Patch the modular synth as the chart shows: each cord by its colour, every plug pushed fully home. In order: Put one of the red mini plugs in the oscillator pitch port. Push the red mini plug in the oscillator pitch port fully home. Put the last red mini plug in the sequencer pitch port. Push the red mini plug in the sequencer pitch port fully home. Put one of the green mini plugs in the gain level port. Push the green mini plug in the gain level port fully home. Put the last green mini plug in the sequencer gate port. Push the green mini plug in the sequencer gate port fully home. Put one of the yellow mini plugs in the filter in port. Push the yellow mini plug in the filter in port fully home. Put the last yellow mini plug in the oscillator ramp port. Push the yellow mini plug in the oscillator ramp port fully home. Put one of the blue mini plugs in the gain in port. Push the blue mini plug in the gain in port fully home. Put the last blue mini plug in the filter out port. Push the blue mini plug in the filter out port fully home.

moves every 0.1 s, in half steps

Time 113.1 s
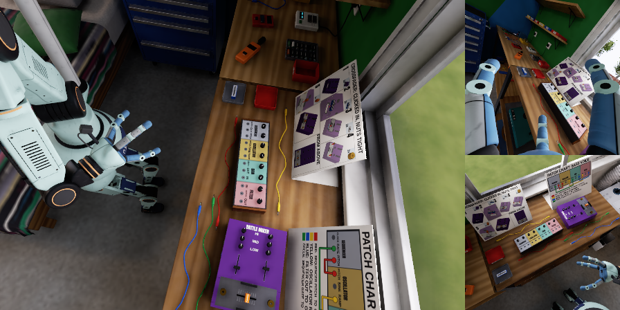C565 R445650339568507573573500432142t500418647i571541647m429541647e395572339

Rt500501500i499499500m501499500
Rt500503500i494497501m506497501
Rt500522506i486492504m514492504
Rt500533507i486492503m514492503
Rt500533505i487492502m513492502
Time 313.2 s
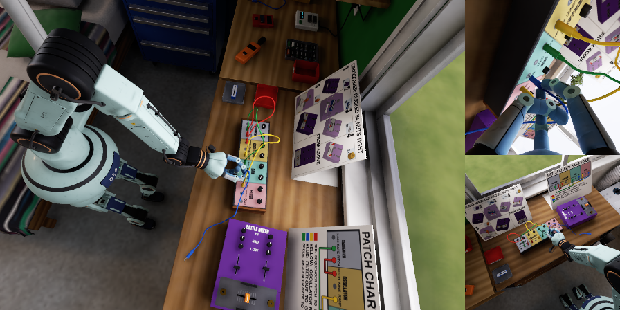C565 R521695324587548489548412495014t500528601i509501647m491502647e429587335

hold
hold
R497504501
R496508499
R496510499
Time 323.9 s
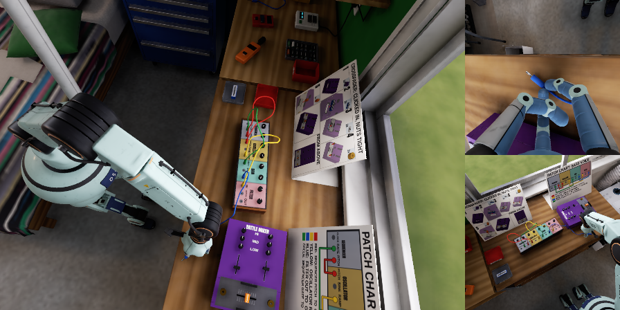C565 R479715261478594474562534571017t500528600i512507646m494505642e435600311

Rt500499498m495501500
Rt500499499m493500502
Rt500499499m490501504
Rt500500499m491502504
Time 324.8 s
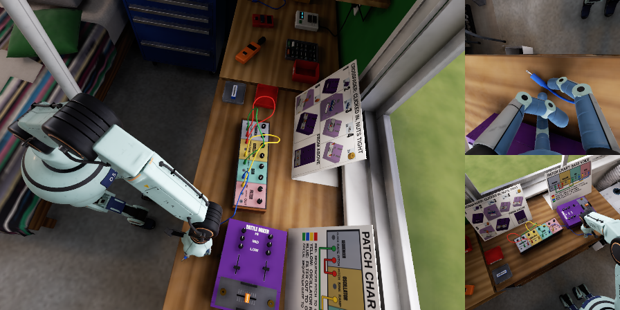C565 R479715261478594474562534571026t500527599i516509646m484509646e435601311

R495500497500506500500t500501502i499499500m501500500
R493500496500508500500t500501502i499499500
R493498496500508500500t500500502
R494498498500506500500
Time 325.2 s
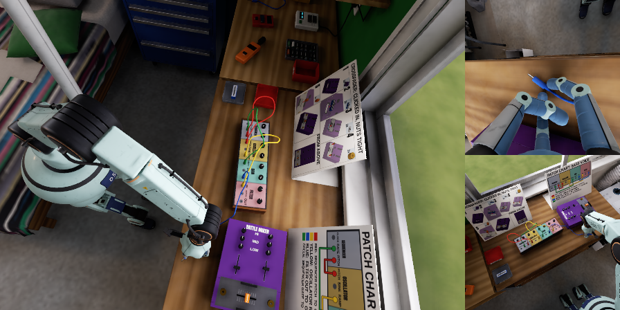C565 R478715261476594475566534567025t500528602i515509646m485509646e435601310

R497500498500504500500t500500501
R498500499
Rm500500501
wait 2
Ri496498500m504498500
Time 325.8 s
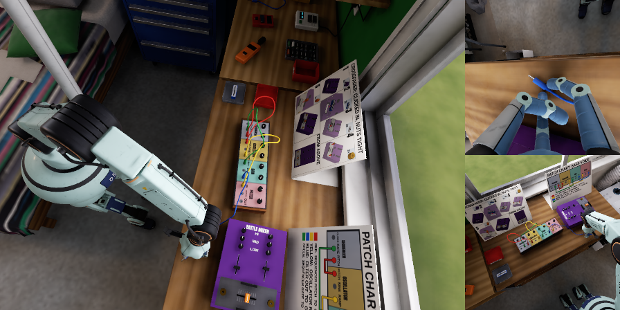C565 R477715261476594476567534566026t500528602i515508646m485509647e435601310

hold
Ri496498500m504497499
Ri495497499m505497499
Ri495497499m505497499
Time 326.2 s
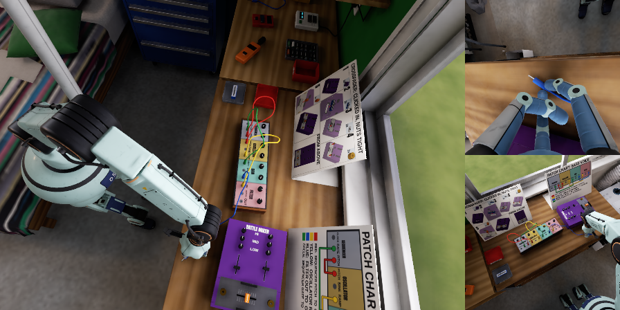C565 R477715261476594476567534566020t500528602i511506646m489507646e435601310

Ri495497498m505497498
Rt500500499i494497498m506497498
Rt500499499i494497497m506497497
Ri493497497m507497497
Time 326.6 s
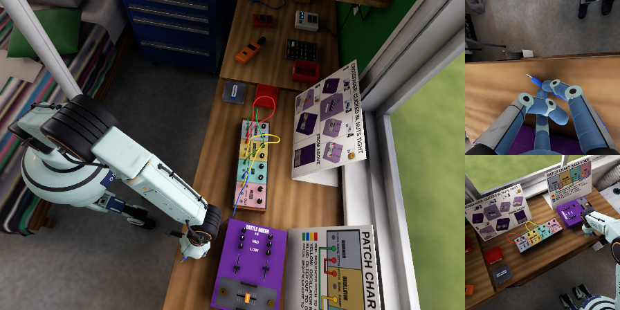C565 R477715261476594476567534566013t500528602i507503646m492503646e435601310

Rt500499499i492498496m508498496
Rt500500498i491499495m509499496
Rt500500498i490500495m510500495
Ri489501495m511501495
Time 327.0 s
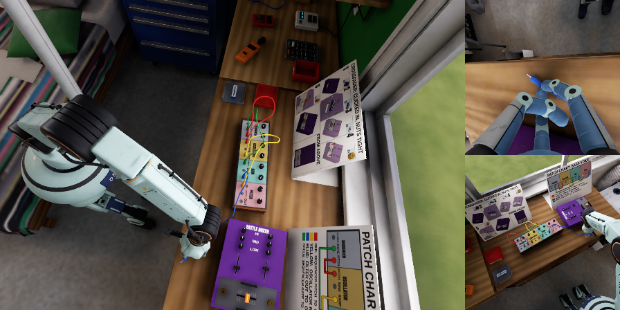C565 R477715260476594476567534566012t500527600i507502645m493503646e435601310

R500494500
R500486500
R499482504
R501480510
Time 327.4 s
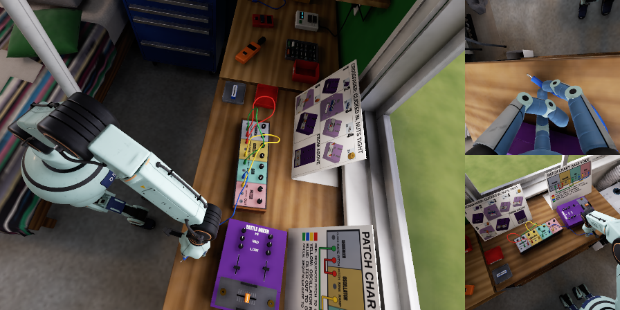C565 R477713261476594476567534566013t500527599i507504646m493504646e434599311

R502478518
R504476527
R504474534
R506474535
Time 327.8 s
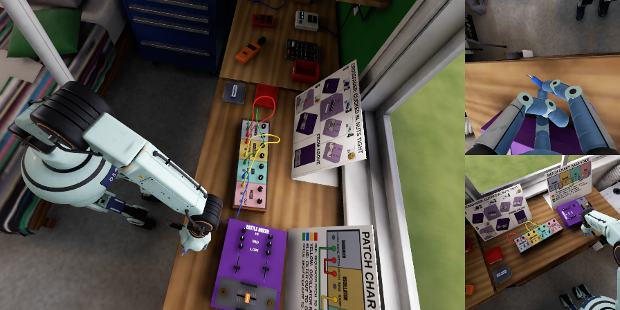C565 R478707266476594476566534566013t500527599i507504646m493504646e432595314

R505484522
hold
hold
R498500499
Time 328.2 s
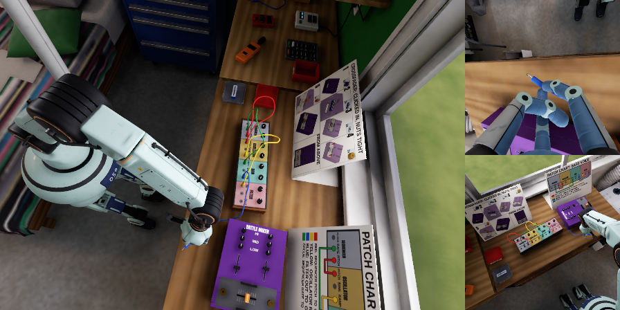C565 R479705269476594476567534566013t500527599i507504646m493504646e432594316

hold
hold
hold
R515486522495508468500
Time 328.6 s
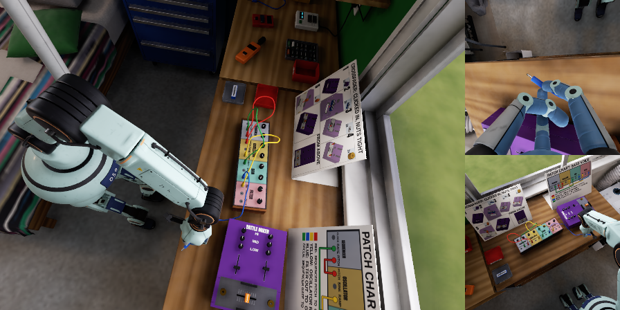C565 R478705269476594476567534566013t500527599i507504646m493504646e432594316

R529472543491516437500
R531464554495522425500
R534468554503524423500
R537470553511524421500
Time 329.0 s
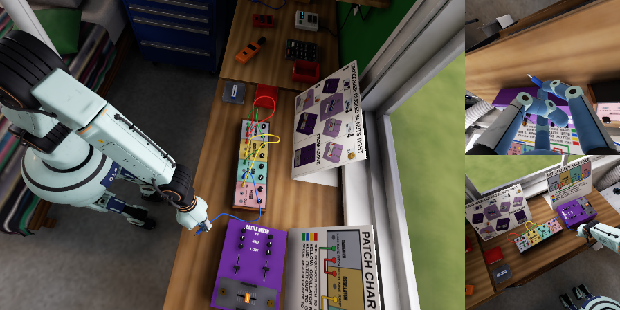C565 R488698281527592473585490551013t500527599i507504646m493504646e417580324

R538470551514524423500
R538474551521524428500
R536480555527520434500
R538484559532516437500
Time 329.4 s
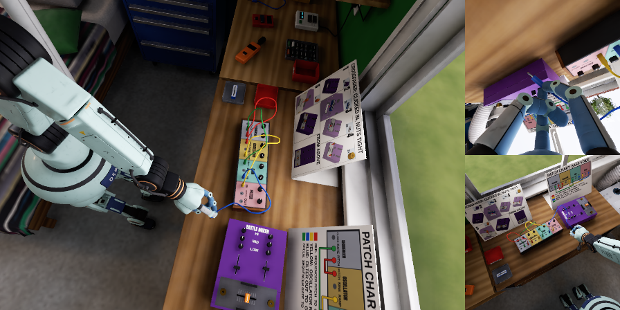C565 R497692291566571478574441531013t500527599i507504646m493504646e411575328

R540484552535514437500
R543488547538512439500
R547494541540510443500
R552504530535506454500
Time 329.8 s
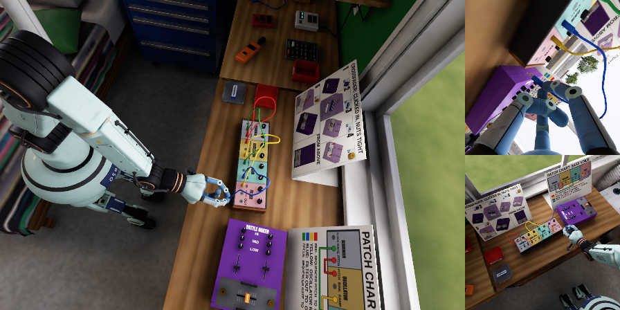C565 R507689301589543486544410504013t500527599i507504646m493504646e419581325

R553512518526504467500
R544516505514502483500
R534516499
R520510499499498497500
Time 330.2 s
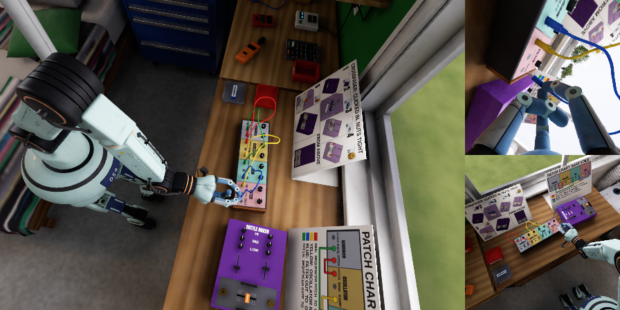C565 R516691302593534488533406495013t500527599i507504646m493504646e429589323

hold
hold
hold
hold
